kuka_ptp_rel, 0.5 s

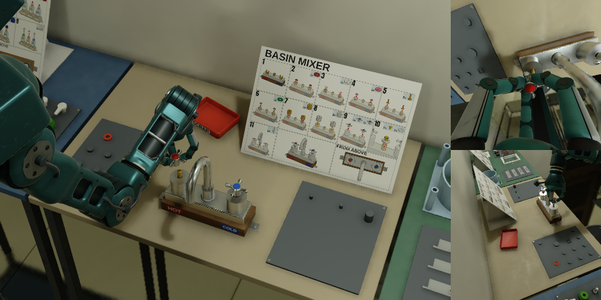R joints -2 23 84 31 -82 129, 546 73 166, 0 0 -100, -57 -82 0, 16, tips 0 -10 147, 17 10 151, -17 10 151. Torso joints 838. Base. Camera -327 -645 1383, 57 37 -73, 55 -84 0

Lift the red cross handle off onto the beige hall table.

PTP_REL {A1 -10.16, A2 1.19, A3 -12.78, A4 -2.81, A5 15.00, A6 3.05}
GRIP(1.2)
SET_thumb({thumb_x 0.0, thumb_y -1.2, thumb_z 0.5})
SET_index({index_x 1.5, index_y 1.0, index_z 1.5})
SET_middle({middle_x -1.6, middle_y 1.6, middle_z 1.6})
